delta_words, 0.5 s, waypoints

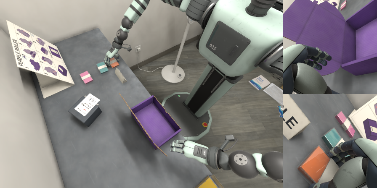R -195 716 675, -3 100 -3, -81 -4 -59, 53, tips 13 7 105, 18 73 106, 3 73 106, -11 73 102. L 168 576 83, -19 98 8, 91 20 -37, 75, tips 12 5 104, 18 -83 105, 3 -83 105, -11 -83 102. Base. Camera 1510, 0 86 50, 100 0 0

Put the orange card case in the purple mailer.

R up 33 tipaway 0 close 15t500514499i500493500m500495500r500498500 L right 0 tipaway 0 close 1t500500500i500500500m500500500r500501500 B500500500
